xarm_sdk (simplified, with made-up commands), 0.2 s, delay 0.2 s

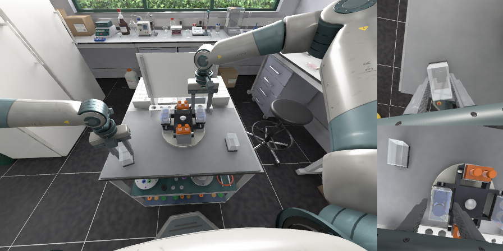R 612 -138 164, 0 0 -100, 9 100 0, 64. L 463 243 70, 0 0 -100, 24 -97 0, 45. Base. Camera 135 -10 600, 66 -9 -75, -14 -99 0
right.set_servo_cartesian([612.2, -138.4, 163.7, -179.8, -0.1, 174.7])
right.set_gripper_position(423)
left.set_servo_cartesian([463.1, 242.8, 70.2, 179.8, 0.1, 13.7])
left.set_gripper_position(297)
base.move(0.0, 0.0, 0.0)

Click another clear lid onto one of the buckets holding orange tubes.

right.set_servo_cartesian([576.6, -178.0, 212.0, -179.8, -0.1, 174.2])
left.set_servo_cartesian([472.0, 203.8, 143.9, 180.0, 0.0, 26.4])
left.set_gripper_position(231)
base.move(0.1, 0.1, 0.0)
